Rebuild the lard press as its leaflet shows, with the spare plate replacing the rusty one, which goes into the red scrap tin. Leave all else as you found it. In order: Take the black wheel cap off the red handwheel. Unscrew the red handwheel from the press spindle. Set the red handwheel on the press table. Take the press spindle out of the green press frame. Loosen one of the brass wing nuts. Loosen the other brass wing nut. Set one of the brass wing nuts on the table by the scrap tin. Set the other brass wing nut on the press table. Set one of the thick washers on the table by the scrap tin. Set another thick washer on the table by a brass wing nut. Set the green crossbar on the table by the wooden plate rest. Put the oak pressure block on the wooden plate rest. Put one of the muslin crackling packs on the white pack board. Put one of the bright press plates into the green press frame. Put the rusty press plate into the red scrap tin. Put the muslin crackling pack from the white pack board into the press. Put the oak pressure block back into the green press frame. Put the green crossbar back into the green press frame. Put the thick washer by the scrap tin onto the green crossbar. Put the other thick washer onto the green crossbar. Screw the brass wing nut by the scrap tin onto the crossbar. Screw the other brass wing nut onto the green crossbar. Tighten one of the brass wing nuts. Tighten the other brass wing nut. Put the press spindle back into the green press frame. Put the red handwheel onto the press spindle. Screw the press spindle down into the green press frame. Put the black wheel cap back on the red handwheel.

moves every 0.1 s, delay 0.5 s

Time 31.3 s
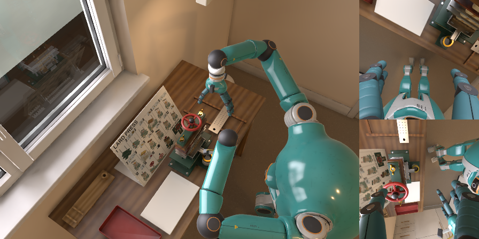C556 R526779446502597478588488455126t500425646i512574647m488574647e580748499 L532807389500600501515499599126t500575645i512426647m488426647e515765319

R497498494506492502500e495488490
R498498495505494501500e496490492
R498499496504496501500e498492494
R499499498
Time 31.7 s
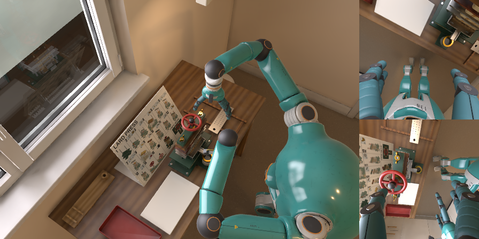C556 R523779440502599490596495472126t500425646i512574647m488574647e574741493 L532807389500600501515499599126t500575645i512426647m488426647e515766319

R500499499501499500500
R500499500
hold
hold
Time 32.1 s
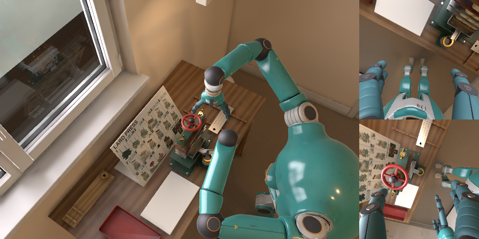C556 R521778438501600498598499482126t500425646i512574647m488574647e572736489 L532807389500600501515499599126t500575645i512426647m488426647e515765319

R507503510t500506500i500494500m500494500 L500495502500492500500t500493500i500507500m500507500e502485499
R514506522t500512500i500488500m500488500 L500491504500484500500t500488500i500512500m500512500e503479499
R520507531t500511500i500489500m500489500 L500489505500481500500t500489500i500511500m500511500e503483502
R523508535t500509499i500490499m500490499 L500489505500481500500t500491500i500511500m500511500
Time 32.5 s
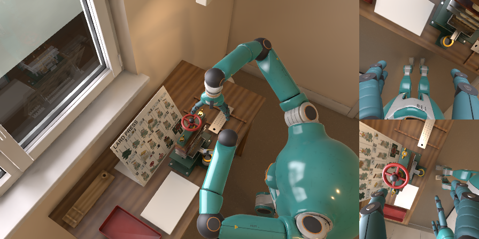C556 R521778437500600500599500484126t500425646i512574647m488574647e572736488 L532807389500600501515499599126t500575645i512426647m488426647e515765319

R523509536t500507500i500489500m500489500 L500490504500481500500t500493500i500511500m500511500
R523508534t500506500i500489500m500489500 L500489504500481500500t500494500i500511500m500511500
R519507528t500506500i500488500m500488500 L500489504499482500500t500494500i500511500m500511500
R514505521t500507500i500496500m500496500 L501489505499482500500t500494500i500511500m500511500
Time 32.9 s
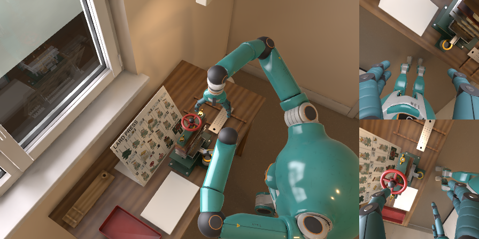C556 R526780445500600500599500484110t500436646i512563647m488563647e579738494 L533804391500600501496499600111t500564646i512437647m488437647e516759320

R507503511t500507500i500496500m500496500 L500490505500481500500t500493500i500511500m500511500
R502501504t500508500i500497500m500497500 L500490504500481500500t500492500i500511500m500511500
R500500500t500507501i500491500m500491500 L500490504500482500500t500491500i500512500m500512500
Rt500499500i500498500m500498500 L500489505500482500500t500491500i500512500m500512500
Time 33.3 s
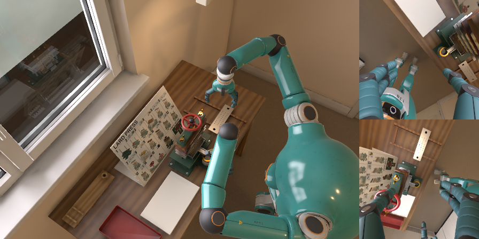C556 R536783460500600500599500484089t500444646i512550647m488550647e594744502 L533799392500600500469500595090t500556646i512450647m488450647e517755321

Rt500500499i500499500m500499500 L500489505500481500500t500491500i500506500m500506500
Rt500501499i500503500m500503500 L500489504500481500500t500491500i500506500m500506500
Ri500502500m500502500 L500490504500481500500t500489500
L500490504500482501500t500499499i500502499m500502499
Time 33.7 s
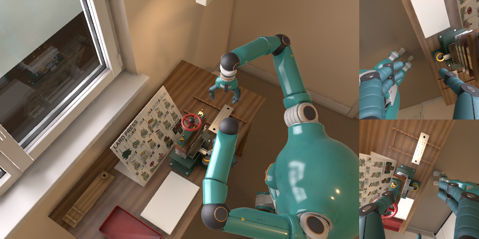C556 R538784463500600500599500484075t500453646i512545647m488545647e596745504 L533795394500600500443500582067t500547646i512463647m488463647e518751323

L501489505500482500500t500488497i500510497m500510497
L500489505500481500500t500495500i500501500m500501500
L500490504500481500500
L500489504500481500500t500493499i500504500m500504500
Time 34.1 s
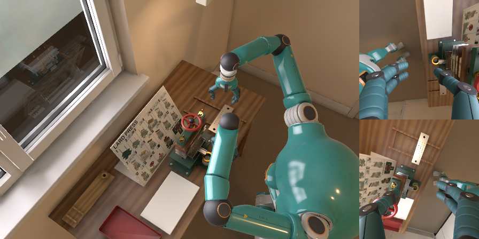C556 R538784463500600500599500484074t500453645i512545647m488545647e596745504 L533790396500600500422500563048t500536646i512471647m488471647e520747325

L500489505500482500500t500499500i500498500m500498500
L500490505500483500500
L501494502500489500500
L500498500
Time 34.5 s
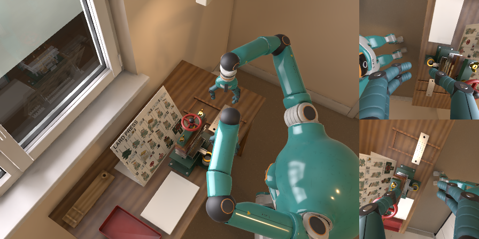C556 R538784463500600500599500484074t500454645i512545647m488545647e596745504 L533785398500600500408500539037t500529645i512475646m488475646e522742327

hold
hold
B501500499
B507502491
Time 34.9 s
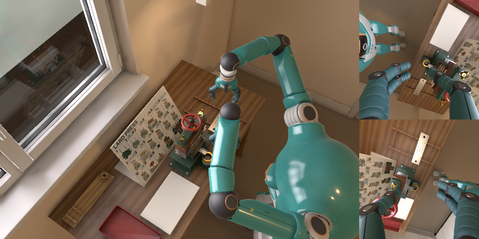C556 R538784463500600500599500484074t500454645i512545647m488545647e596745504 L533782400500600500401500517036t500527645i512474646m488474646e524739328

B519504477
B533507461
B545509448
B553510437
B558510431
